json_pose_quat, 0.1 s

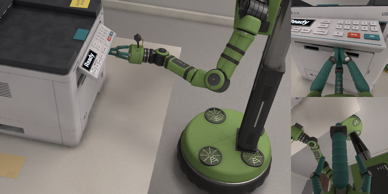R 411 57 1238, 0 0 -100, 0 -100 0, 102. L 635 338 1050, 96 24 14, 14 -86 50, 7. Camera 243 1684 2195, 11 -69 -71, -98 -20 4
{"right": {"position": [0.411, 0.057, 1.238], "rotation": [0.001, 1.000, 0.000, -0.001], "gripper": 0.102}, "left": {"position": [0.635, 0.338, 1.050], "rotation": [0.108, 0.607, 0.246, 0.748], "gripper": 0.007}}

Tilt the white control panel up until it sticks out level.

{"right": {"position": [0.410, 0.055, 1.238], "rotation": [0.000, 1.000, 0.000, 0.000]}, "left": {"position": [0.630, 0.338, 1.080], "rotation": [0.107, 0.597, 0.239, 0.758], "gripper": 0.000}}
